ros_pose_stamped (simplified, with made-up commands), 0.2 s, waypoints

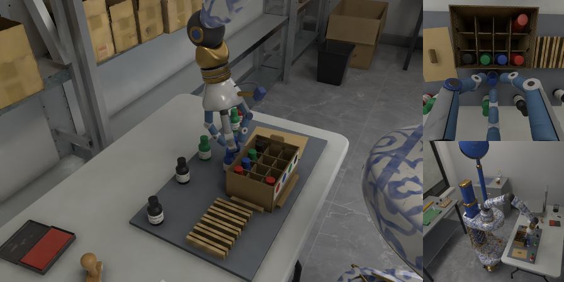R 515 69 668, -24 -4 -97, 27 96 -11, 29, tips 0 -23 147, 19 11 146, -19 11 146. Base. Camera 90 579 1147, 56 -59 -59, -73 -68 -3
pose: {position: {x: 0.5154, y: 0.0691, z: 0.6676}, orientation: {x: -0.144, y: -0.982, z: 0.037, w: 0.116}}
gripper: {position: 0.0285}
thumb: {thumb_x: 0.0000, thumb_y: -0.0227, thumb_z: 0.1467}
index: {index_x: 0.0192, index_y: 0.0109, index_z: 0.1464}
middle: {middle_x: -0.0191, middle_y: 0.0110, middle_z: 0.1462}
base: {forward: 0.0000, left: 0.0000, turn_left: 0.000}

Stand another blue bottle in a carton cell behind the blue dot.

pose: {position: {x: 0.5213, y: 0.0683, z: 0.6663}, orientation: {x: -0.151, y: -0.981, z: 0.040, w: 0.112}}
thumb: {thumb_x: 0.0000, thumb_y: -0.0227, thumb_z: 0.1468}
index: {index_x: 0.0190, index_y: 0.0113, index_z: 0.1460}
middle: {middle_x: -0.0189, middle_y: 0.0114, middle_z: 0.1458}
base: {forward: -0.0001, left: 0.0000, turn_left: 0.000}
